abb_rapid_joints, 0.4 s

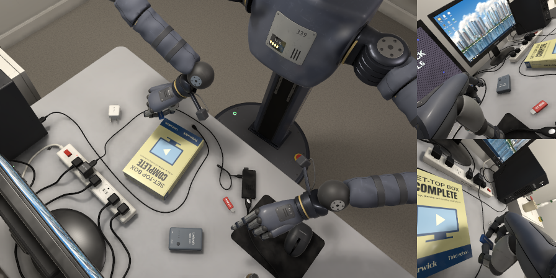R joints 101 36 -123 130 55 -99 129, 423 -211 97, -7 -20 -98, 83 -56 5, 5, tips 17 32 107, 18 60 108, 6 45 63, -10 43 56, -22 41 51. L joints 82 71 -101 119 47 -21 43, 524 205 126, 24 -26 -94, -81 48 -34, 71, tips 15 12 123, 15 -104 124, 6 -43 74, -10 -40 66, -21 -39 59. Torso joints 621. Base. Camera 828 216 1028, -41 -25 -88, -62 78 7
T_ROB_R: MoveAbsJ [100.9,35.8,-122.9,130.4,55.4,-98.7,128.7], vmax, fine, tool0;
T_ROB_R: g_MoveTo 5.3;
T_ROB_R: Set_thumb [17.3,32.2,106.6];
T_ROB_R: Set_index [18.0,59.9,108.3];
T_ROB_R: Set_middle [6.5,45.1,62.6];
T_ROB_R: Set_ring [-9.9,43.0,55.7];
T_ROB_R: Set_little [-21.7,41.4,51.1];
T_ROB_L: MoveAbsJ [81.6,71.3,-101.4,118.6,46.6,-20.9,43.3], vmax, fine, tool0;
T_ROB_L: g_MoveTo 71.0;
T_ROB_L: Set_thumb [15.5,12.2,122.6];
T_ROB_L: Set_index [15.2,-104.3,124.2];
T_ROB_L: Set_middle [6.4,-43.4,74.4];
T_ROB_L: Set_ring [-9.9,-40.5,66.0];
T_ROB_L: Set_little [-21.5,-39.3,59.3];
Set_torso [621.4];
Set_base [0.0,0.0,0.0];

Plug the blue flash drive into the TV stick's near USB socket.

T_ROB_R: MoveAbsJ [100.7,35.7,-123.0,130.3,55.2,-98.6,128.8], vmax, fine, tool0;
T_ROB_R: g_MoveTo 0.0;
T_ROB_R: Set_thumb [16.7,36.0,103.7];
T_ROB_R: Set_index [20.0,52.7,104.3];
T_ROB_R: Set_middle [6.5,45.1,62.5];
T_ROB_R: Set_ring [-10.1,43.3,55.4];
T_ROB_R: Set_little [-21.3,41.5,51.3];
T_ROB_L: MoveAbsJ [72.4,68.5,-91.0,115.7,72.0,-31.7,16.8], vmax, fine, tool0;
T_ROB_L: g_MoveTo 70.7;
T_ROB_L: Set_thumb [15.5,12.3,122.5];
T_ROB_L: Set_index [15.3,-105.9,123.4];
T_ROB_L: Set_middle [6.3,-43.3,74.4];
T_ROB_L: Set_ring [-10.0,-40.2,66.5];
T_ROB_L: Set_little [-21.2,-39.3,59.3];
Set_torso [622.7];
Set_base [-0.2,0.0,0.0];
